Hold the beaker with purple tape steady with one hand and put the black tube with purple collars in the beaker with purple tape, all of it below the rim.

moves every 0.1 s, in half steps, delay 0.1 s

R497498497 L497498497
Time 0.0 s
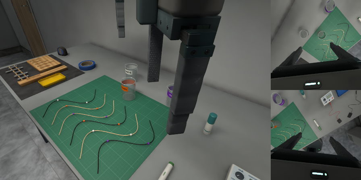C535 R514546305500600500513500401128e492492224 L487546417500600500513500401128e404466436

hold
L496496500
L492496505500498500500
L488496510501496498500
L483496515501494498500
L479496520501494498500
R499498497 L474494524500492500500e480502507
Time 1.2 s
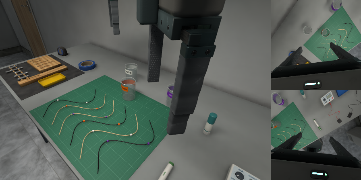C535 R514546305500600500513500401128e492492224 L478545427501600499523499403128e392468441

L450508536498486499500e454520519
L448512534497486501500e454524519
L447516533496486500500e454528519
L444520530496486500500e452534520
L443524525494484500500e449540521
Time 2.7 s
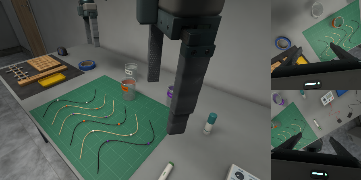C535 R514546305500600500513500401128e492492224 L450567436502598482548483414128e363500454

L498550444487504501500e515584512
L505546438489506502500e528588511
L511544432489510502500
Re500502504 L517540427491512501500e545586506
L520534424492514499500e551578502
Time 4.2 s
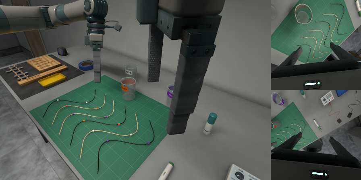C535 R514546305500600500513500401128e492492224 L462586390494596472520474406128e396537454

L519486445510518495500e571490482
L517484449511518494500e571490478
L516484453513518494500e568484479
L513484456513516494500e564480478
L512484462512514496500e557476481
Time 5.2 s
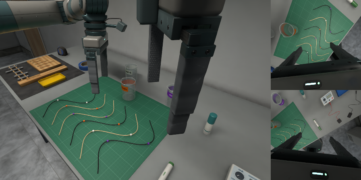C535 R514546305500600500513500401128e492492224 L469580372496600491494491401128e423529445

L504488484510508497500e528480487
L504488489508506497500e525482486
L504490491508504497500e522482487
L501492492505504498500e517488489
L501494492e511488494
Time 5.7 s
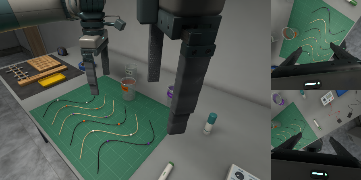C535 R514546305500600500513500401128e492492224 L471578368499600499488499401128e430523441

L500496496503502499500e508494495
L499496497
hold
hold
hold
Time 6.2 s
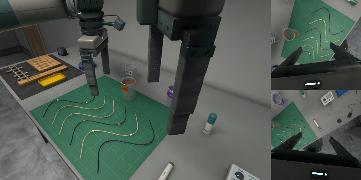C535 R514546305500600500513500401128e492492224 L471577368500600500487500401128e430522441

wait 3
L498496495
hold
hold
L497498497
hold
hold
R510508497502496494500 L510504485500500500489
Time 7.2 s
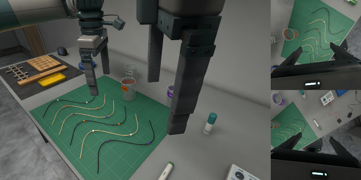C535 R514546305500600500513500401128e492492224 L471577368500600500487500401128e431522441

R523520496504490489493 L523514468500502500467
R541536494508482484500 L542526447
R552546492510476478490 L556534432500504500477
R560554493512472475500 L564538422500504500500
R564556495513472471495 L568542417500504500474
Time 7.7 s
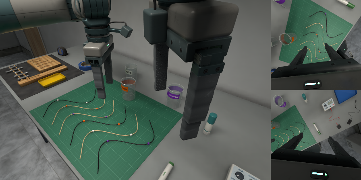C535 R522553305510599505525502403116e493498218 L479582358499600500485500401072e443526431

R565556497513470471500 L568546417501504498500
R563556497511470470495 L568552419499506497480
R563556497511470470500 L560564427499506497500
R563554497513472471496 L553576435499506497500
R561550498513474473500 L540586451
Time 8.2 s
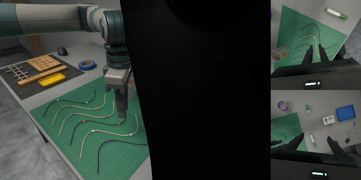C535 R535565304527595517545503411106e494507211 L493593342499600500482500402025e456532418

R555546497512476475500 L526588465501504498500e518548464
R539534498508480479500 L513574483e505540481
R524522499505486487500 L505554493499504497500e499530491
R511510500503494493500 L501530498499502497500e496520500
Le497510501
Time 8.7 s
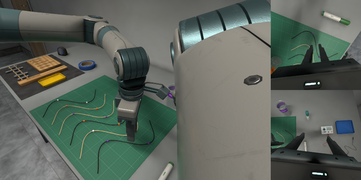C535 R546575304539587529560500420102e493516203 L499610335499600500479500402025e460541410

hold
hold
hold
R498498499
R498496499 L497498501
R496496499
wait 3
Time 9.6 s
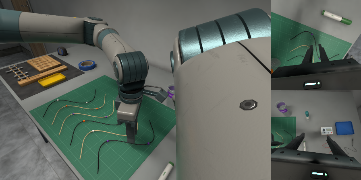C535 R547576304540587530561500420102e493517203 L499612335500600500478500402025e460542410

L498512499
L497526501
L497534501
L498532499
L498530499
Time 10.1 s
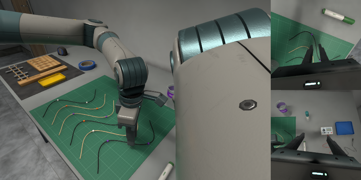C535 R547576304540587530561500420102e493517202 L499617335500600500478500402025e459545410

L498526499
L498516499
hold
hold
L498498499500500500475
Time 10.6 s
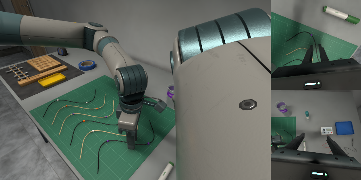C535 R547576304540587530561500420102e493517202 L499621335500600500478500402025e459547410

hold
hold
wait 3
L498488499501500498500
L498474499499502497500
L500452500498504495500
